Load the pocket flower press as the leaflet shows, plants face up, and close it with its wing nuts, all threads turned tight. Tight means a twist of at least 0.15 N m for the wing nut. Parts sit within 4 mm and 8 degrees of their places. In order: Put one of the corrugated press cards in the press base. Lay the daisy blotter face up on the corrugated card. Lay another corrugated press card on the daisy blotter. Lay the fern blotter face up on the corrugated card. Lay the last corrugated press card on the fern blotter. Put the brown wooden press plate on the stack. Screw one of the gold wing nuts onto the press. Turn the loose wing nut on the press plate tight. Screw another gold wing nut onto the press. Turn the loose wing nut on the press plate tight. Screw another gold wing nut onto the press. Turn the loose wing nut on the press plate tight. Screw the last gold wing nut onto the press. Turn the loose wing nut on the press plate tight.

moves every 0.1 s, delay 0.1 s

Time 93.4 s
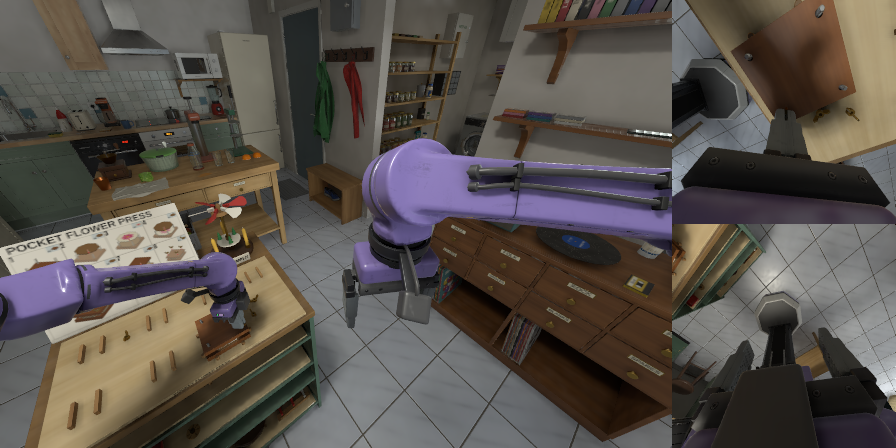C535 R518580304500600500599500514094e598529278 L431653345500600500514500599002e399554280

L500501500500580500500
L500501500500580500500e486521496
L500501500500580500500
L500501500500580500500
L500501500500580499500e490519497
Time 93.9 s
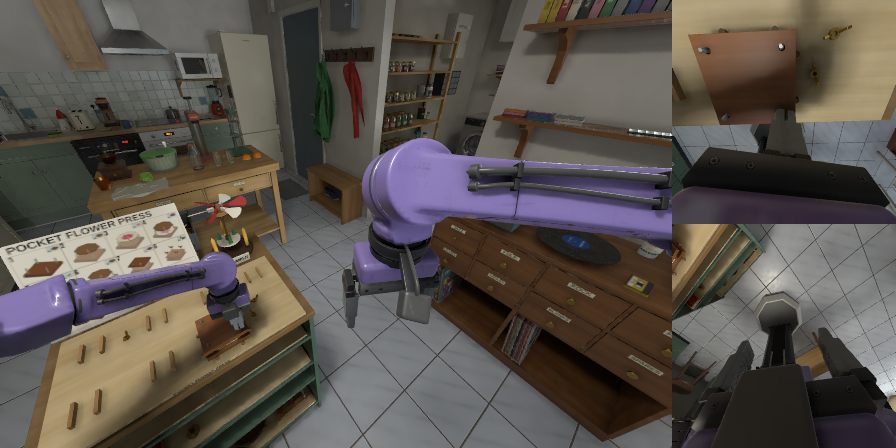C535 R518580304500600500599500514094e598529278 L431653345500600500598500520002e392564279

L500501500500579500500
L500501500500574500500e491518496
L500501500500565500500
L499501500499545500500
hold
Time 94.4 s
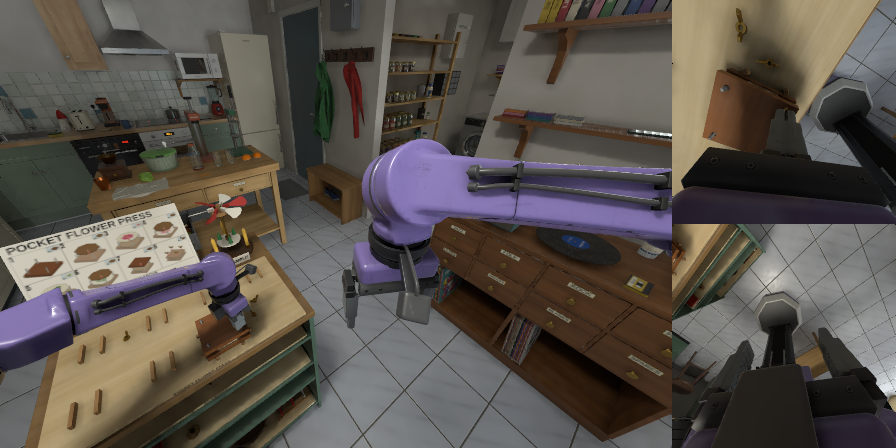C535 R518581304500600500599500514094e598529278 L431653345500600500572500430002e389570277

hold
hold
hold
L500501500500500500500
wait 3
L500499500500498500540
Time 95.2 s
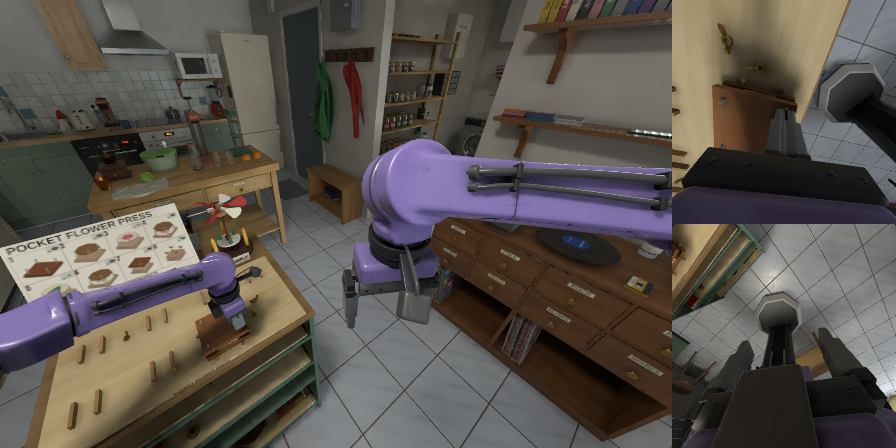C535 R518580304500600500599500514094e598529278 L431653345500600500566500425002e389571277

L500497500500494500500
L500497500500480500500
L500497500500465500500
L500499500500446500500e504491502
L500499500500433500500
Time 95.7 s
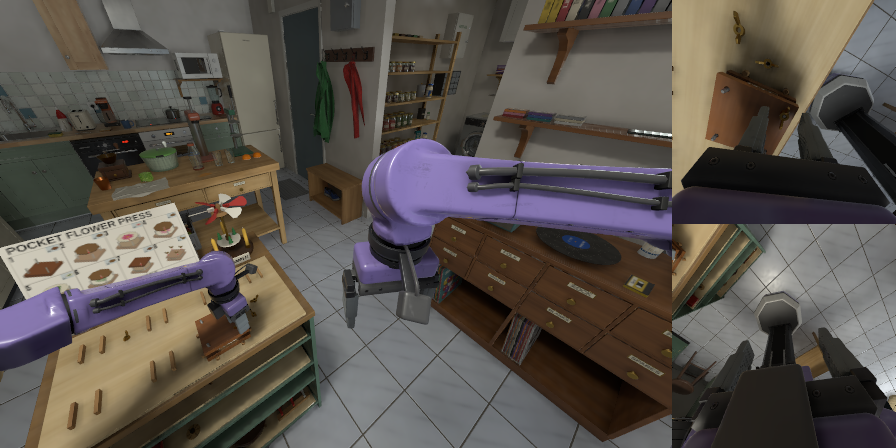C535 R518580304500600500599500514094e598529278 L431652345500600500586500450042e390568277

L500500500500425500500
L500500500500421500500e509482503
L500500500500420501500
L500499500500420500500e511483504
L500499500500420500500
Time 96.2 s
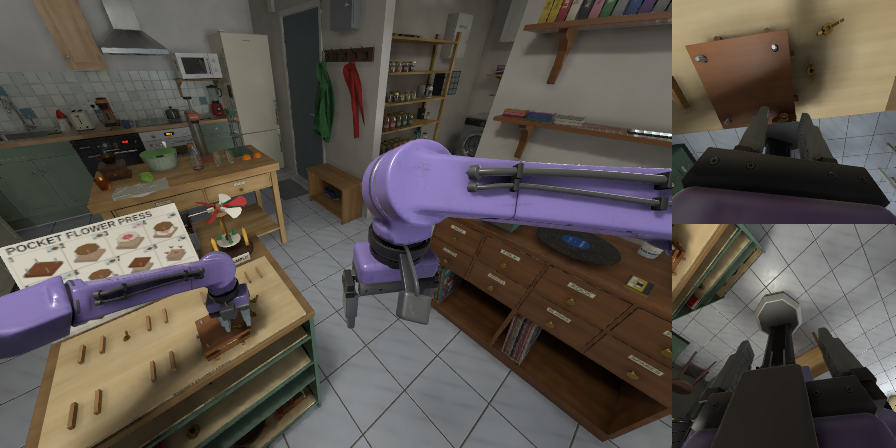C535 R518581304500600500599500514094e598529278 L431652345500600500585500553042e393561279

L500499500500420500500
L500500500500420500500e515481504
L500500500500420501500
L500500500500420500500
L500499500500420500500
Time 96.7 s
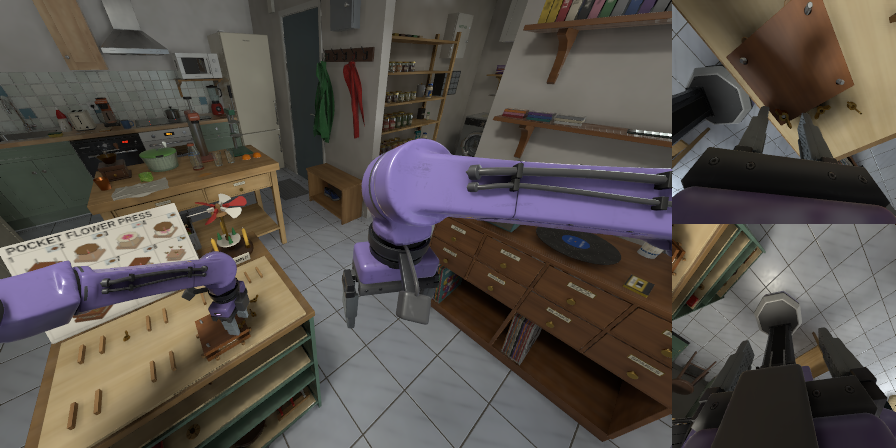C535 R518580304500600500599500514094e598529278 L431652345500600500489500599042e400553280

L500499500500420500500e522481504
L500499500500420500500
L500500500500420500500
L499500500500420500500
L500500500500420500500e529484504
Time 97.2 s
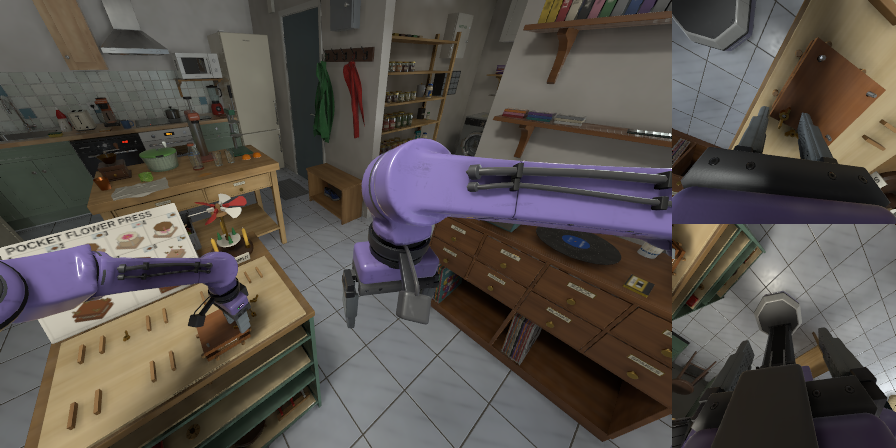C535 R518580304500600500599500514094e598529278 L431652345500600500410500544042e408547282

L500499500500420500500
L500499500500421500500
L499500500500421500500
L499500500500420500500
L500500500500420500500e532494503
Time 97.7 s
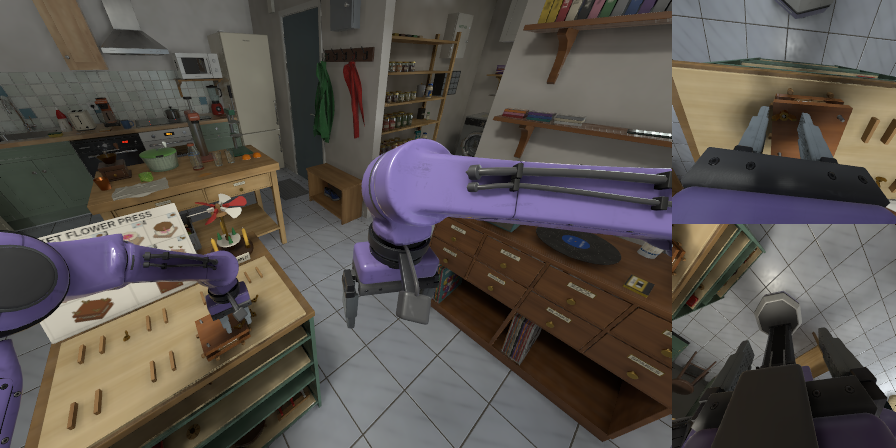C535 R518580304500600500599500514094e598529278 L431652345500600500429500430042e423540284

L500499500500420500500
L500499500500425500460
L500500500500445500460
L500500500500469500466
hold
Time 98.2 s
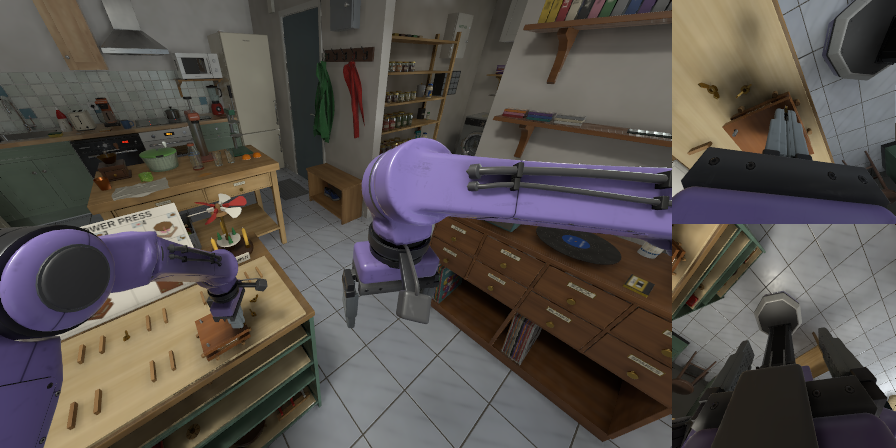C535 R518580304500600500599500514094e598529278 L431652345500600500512500401003e434539284

L500500501500501500500
L500500501500525500500
L500501501500550500500
L500501501500569500500e470503499
L500501500500577500500
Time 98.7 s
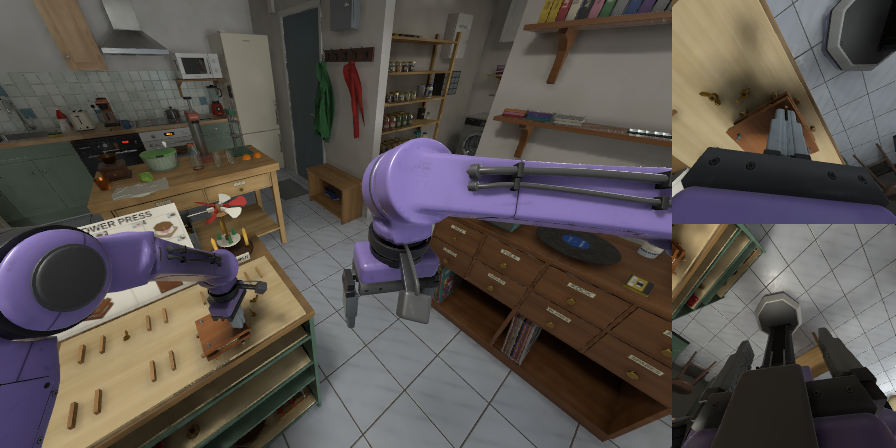C535 R518580304500600500599500514094e598529278 L431652345500600499473499404002e429539284

L500501500500579500500
L500501500500580500500
L500501500500580499500e465512496
L500501500500580499500
L500501500500580499500
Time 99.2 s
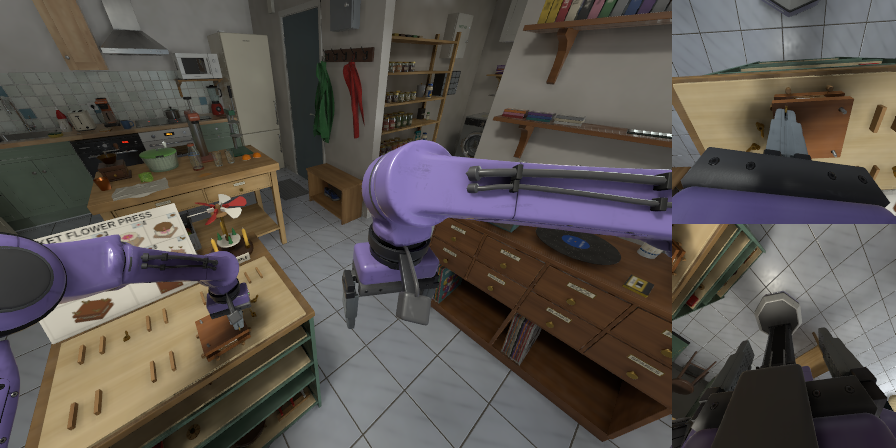C535 R518581304500600500599500514094e598529278 L431652345500600500402500482002e416542283

L500501500500580500500e467518496
L500501500500580500500
L500501500500580500500
L499501500499580499500
L499501500499580500500e475522496
